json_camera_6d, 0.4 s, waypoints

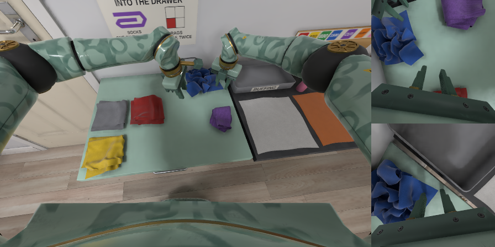R 171 -183 664, 6 43 90, 86 43 -26, 34. L -12 -128 565, 24 38 90, -27 91 -31, 33. Base. Head 0 60. Camera 1271, 0 -50 -87
{"right": {"position": [0.171, -0.183, 0.664], "rotation": [0.504, -0.792, 0.344, 0.862, 0.435, -0.262], "gripper": 0.034}, "left": {"position": [-0.012, -0.128, 0.565], "rotation": [0.933, 0.168, -0.318, -0.270, 0.911, -0.312], "gripper": 0.033}, "base": [0.000, 0.000, 0.000], "head": [-0.001, 1.052]}

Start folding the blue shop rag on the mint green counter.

{"right": {"position": [0.170, -0.176, 0.677], "rotation": [0.505, -0.792, 0.343, 0.861, 0.436, -0.262], "gripper": 0.034}, "left": {"position": [-0.012, -0.128, 0.565], "rotation": [0.933, 0.168, -0.318, -0.270, 0.911, -0.313], "gripper": 0.033}, "base": [0.000, 0.000, 0.000], "head": [-0.001, 1.053]}
